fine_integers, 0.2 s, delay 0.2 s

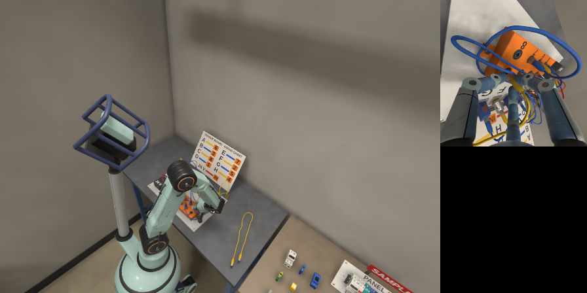R 299 53 67, 2 64 -76, -2 76 64, 18, tips 0 -23 147, 11 6 146, -14 7 147. Base. Camera -209 -497 1191, 60 48 -64, 67 -74 7
29851,5264,6745,-257,29290,10690,1784,0,-2264,14668,1104,560,14588,-1406,709,14659,0,0,0

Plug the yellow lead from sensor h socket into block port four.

29937,5372,6275,-258,29287,10688,289,0,-2327,14670,269,450,14225,-481,578,14269,0,1,0
